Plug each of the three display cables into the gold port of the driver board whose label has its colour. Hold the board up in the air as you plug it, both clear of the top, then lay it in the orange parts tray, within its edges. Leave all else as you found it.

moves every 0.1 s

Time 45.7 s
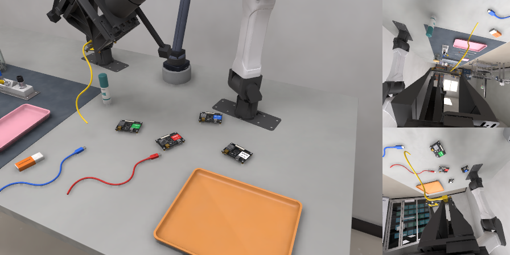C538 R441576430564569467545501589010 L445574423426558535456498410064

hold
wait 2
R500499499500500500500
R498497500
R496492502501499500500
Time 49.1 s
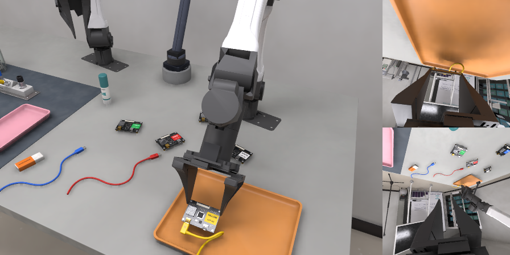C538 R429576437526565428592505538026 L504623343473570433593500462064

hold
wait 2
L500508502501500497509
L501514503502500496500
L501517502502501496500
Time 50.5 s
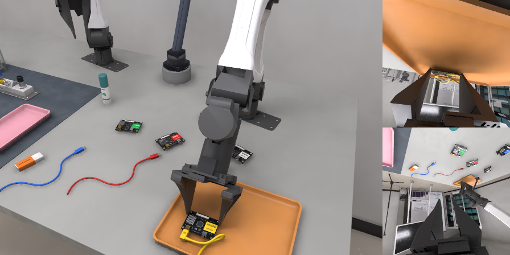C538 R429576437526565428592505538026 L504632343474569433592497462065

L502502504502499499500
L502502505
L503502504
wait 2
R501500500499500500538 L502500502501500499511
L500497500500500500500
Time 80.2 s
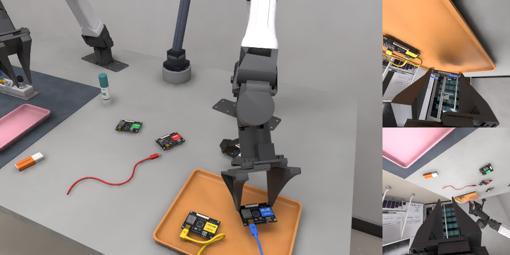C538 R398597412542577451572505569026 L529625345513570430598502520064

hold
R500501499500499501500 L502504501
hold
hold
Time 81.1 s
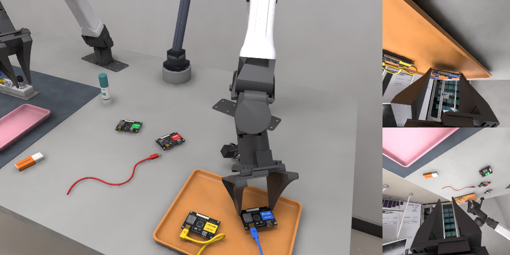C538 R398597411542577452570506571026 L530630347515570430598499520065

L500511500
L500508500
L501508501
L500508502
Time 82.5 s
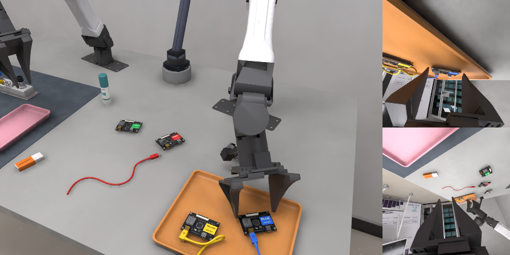C538 R398597411542577452570506571026 L530629346516569429598499520075

L498473500499501500500
L487462502500506500500
L475455507501512500500
L456457516502522499500
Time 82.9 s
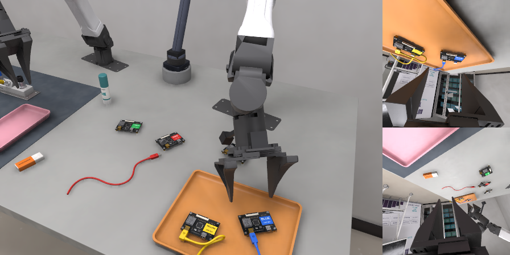C538 R398597411542577452570506571026 L525617347509569428599499512075

L441465527504530499500
L433476538505536498500
L432484545505538498500
L434492553505540497500
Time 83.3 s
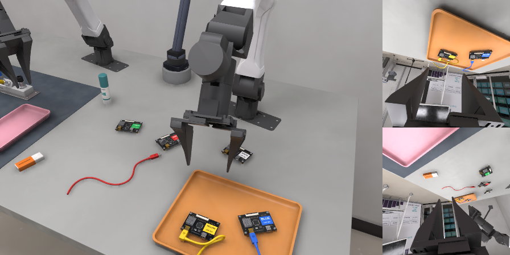C538 R398597411542577452570506571026 L502610360482573435595498470075

L437499558505541497500
L441505563504542497500
L446512565503542498500
L455522559503537498500
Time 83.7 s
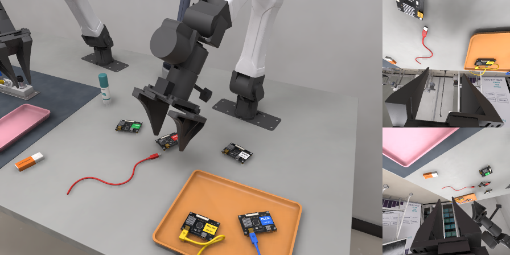C538 R398597411542577452570506571026 L481612381456577454570498429075

L464531548503530498500
L474533533502521499500
L483531520501513499500
L491524510
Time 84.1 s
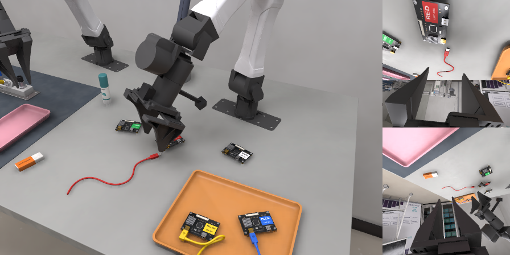C538 R398597411542577452570506571026 L473622391447578467552498414075

L496517505
L498510503
L499506502
hold
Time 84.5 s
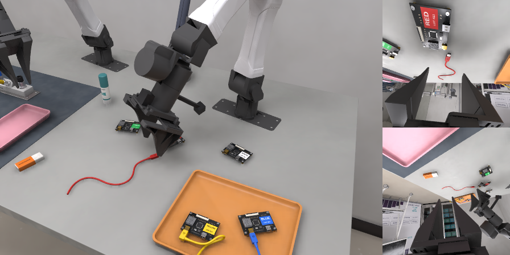C538 R398597411542577452570506571026 L472625392447578467551498414075

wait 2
L499508502500502499460
L498513502500502499460
L498519501501502499460
L498520501501502500481
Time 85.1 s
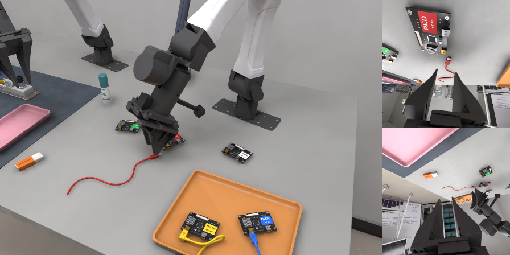C538 R398597411542577452570506571026 L471628392447579468550498413031

L498519501
L499515501
L500511501
L500508501
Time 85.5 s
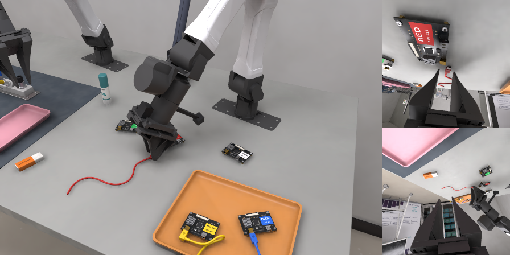C538 R398597411542577452570506571026 L471633392447579469549499413030

L500507501
L500507501
hold
hold
L501507501
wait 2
L500507501500501499470
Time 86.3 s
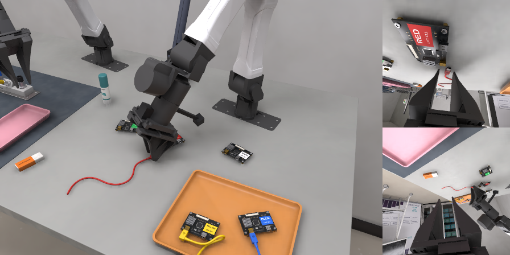C538 R398597411542577452570506571026 L471634392446578469549498413029

hold
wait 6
L502501501
L501491501500500500500
L498474501500501500500
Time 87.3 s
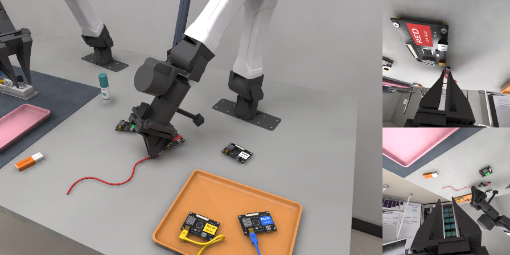C538 R398597411542577452570506571026 L471633392447579469549498413010

L492454497499502501500
L483438496499506501500
L475431500500511500500
L465435508500519498500
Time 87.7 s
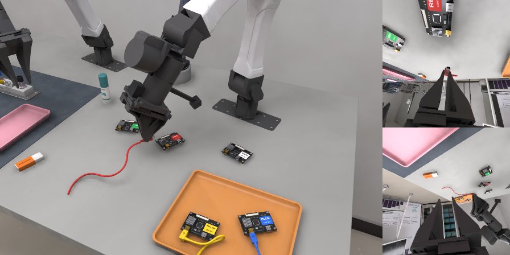C538 R398597411542577452570506571026 L467616391445579472544498410010

L452447515500527498500
L439468521499534498500
L430492525499538499500
L433518526499536499500
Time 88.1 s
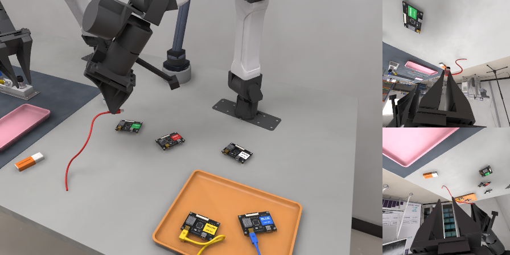C538 R398597411542577452570506571026 L447603397439579492509496400010

L446545524499531499500
L466560520500524499500
L483561514500516499500
L497554508500509500500
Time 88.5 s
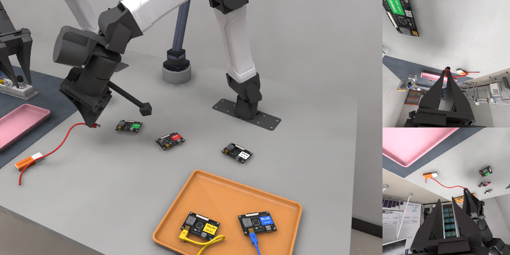C538 R398597411542577452570506571026 L433619403440580510478496402010

L505544503
L507533502
L505524501
L504518501
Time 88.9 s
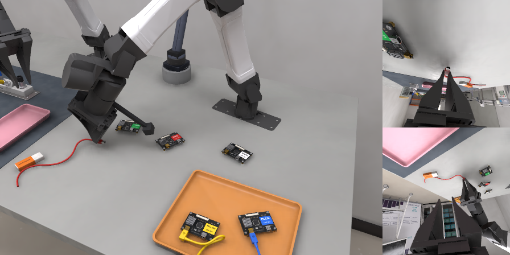C538 R398597411542577452570506571026 L434632404441580511475495403010

L502514501
L502511500
hold
L502507499
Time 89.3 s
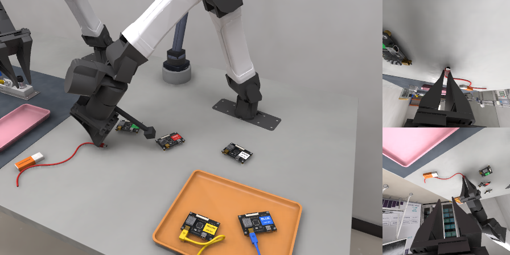C538 R398597411542577452570506571026 L434634404441580511475495403010

hold
hold
R500501500500499500504 L501508500500500499520
hold
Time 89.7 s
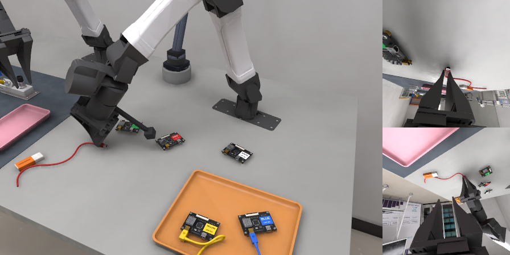C538 R398597411542577452570506571030 L434634404440579512475495403018

hold
L504508502
L503504502
L503496502501500499500
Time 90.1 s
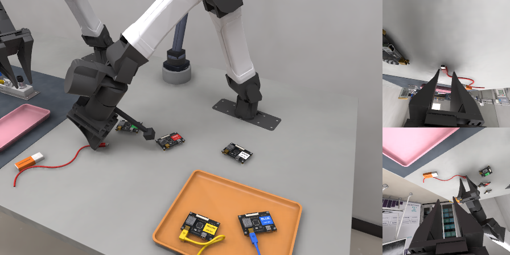C538 R398597411542577452570506571030 L434634404439579511475494403030

L503487502
L502478502500500500500
R508507497500497500500 L503471504502494498500
R520517490500492499500 L511470508507484494500
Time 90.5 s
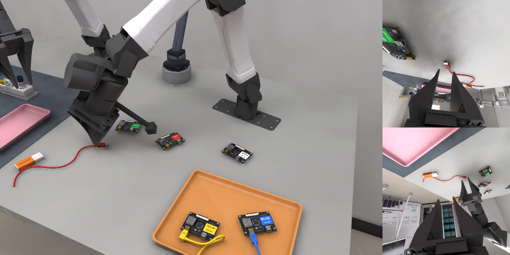C538 R399598411543577453569506572030 L435629405441580511477497403030

R529524487500489498500 L521474514512472488500
R531526487501488498500 L529481519516462484500
R528523490501489498500 L533486521516454482500
R525520492501490499500 L534488521514450482500
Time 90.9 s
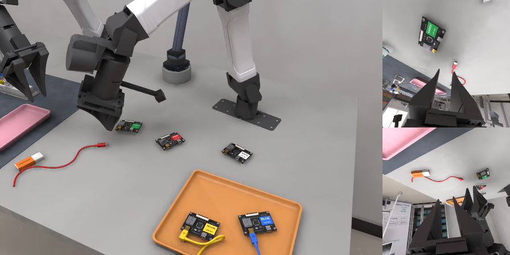C538 R408605407550576458560505580030 L444622411453588504518514403030

R523518493500491499500 L533488519511449483500
R523516493500491499500 L533489516509448484500
R523516493499492499500 L532491514506447485500
R522516494500492499500 L531492511502446487500
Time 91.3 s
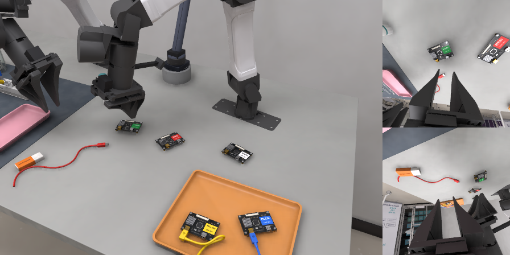C538 R416610405554576464551504586030 L456619417474596493574515434030

R522517495500492499500 L530493507498445489500
R523518495500491498500 L529494503495445490500
R525518495499491498500 L528496498492446493500
R527519496499491498500 L529499493488446495500
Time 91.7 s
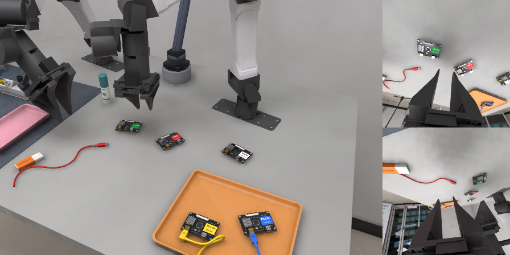C538 R423616403559575469543504590030 L465617419496598479600503493030

R528520497499490499500 L529503489486450497500
R529522499500490499500 L526508485484456499500
R528522500501490498500 L521515483486465501500
R526520501501491498500 L516522484489475502500
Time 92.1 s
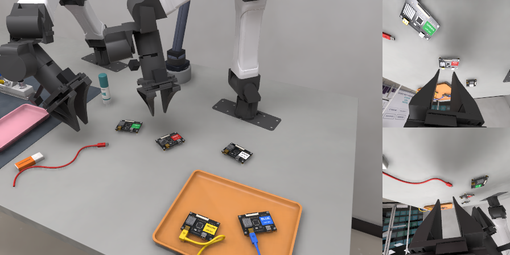C538 R433622402563574475533504594030 L475620414514593465589504546030

R521516500500493499500 L511523488492485502500
R515511499499495499500 L507519492496492501500
L504512495
hold
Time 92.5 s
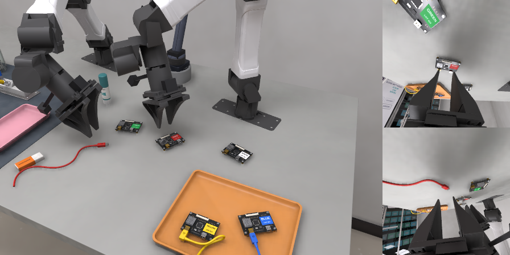C538 R438625402565573479527504596030 L477626411517591462582508557030

R503504501
hold
R502504501
hold
hold
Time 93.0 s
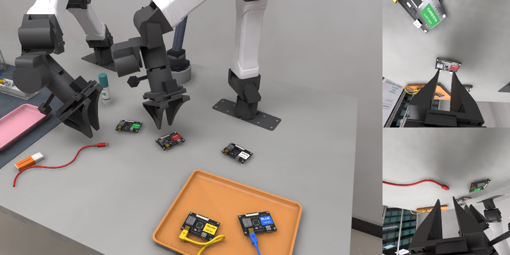C538 R438626402565573479527504596030 L477627411517591462582508557030

R504505500501492500500 L502504499499500499540
R506508500501484500500 L502507500499500498540
R507511499501478500500 L503509500500500498537
R507512500501476500500 L502509499500500498500
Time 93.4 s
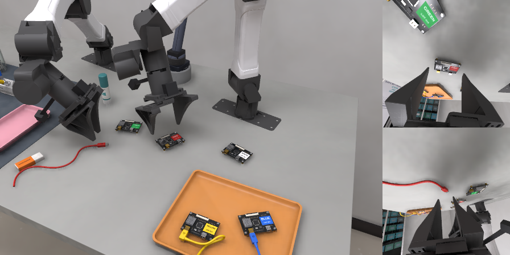C538 R440628402568573491509504600030 L478629411519591462582507557075

R505513500501477501500 L502510500499500498500
R504514500500481501500 L502511500
R503512500500488500500 L503513499499500498500
R502510500499494500500 L502513500
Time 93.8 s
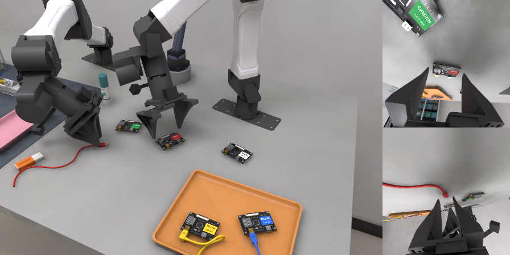C538 R440632402567574504489504599030 L479632411520590461582506557075

R501507499 L501512500
R501509500 L501511500
R502508502 L500509500
R501506501 L501508500
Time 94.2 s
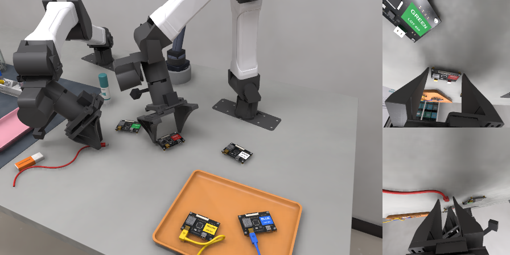C538 R441635402567574505488505599030 L479635411520590461582506557075

R500504500 L501506499
hold
R502503500 L501505500
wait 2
R500503500500499500470 L501506500500500499460
L501506500500500499460
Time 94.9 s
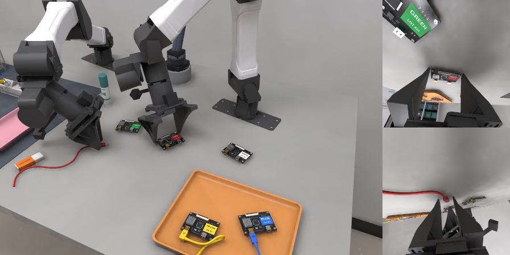C538 R440635402568574505488505599030 L479636412520590461582506557064

L501505499500500499460
L501505500500500499490
L500506500499501499490
L501506499499500500490
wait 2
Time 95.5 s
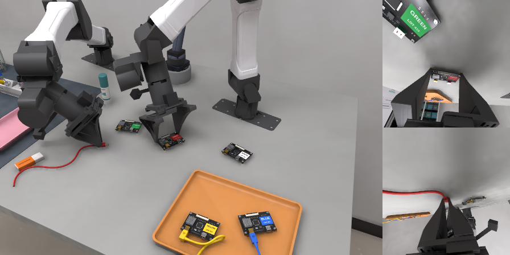C538 R441635402568574505487505599010 L478636412520590461582506557064

L501506500
L501506500500500499500
R501500499 L501500499
R501494500 L500490500500500500500
R500480502500501500500 L497476501500502500500
R498461506498503500500 L491459501500505502500
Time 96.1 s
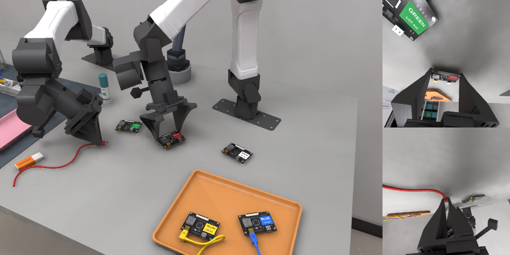C538 R440632402568574505488505599010 L479633412521590462582505557064

R498442511496503499500 L487447504500513503500
R497426515492504498500 L486441510501522503500
R494422517490504497500 L487443514501533502500
R491426520489504496500 L487448517499542502500
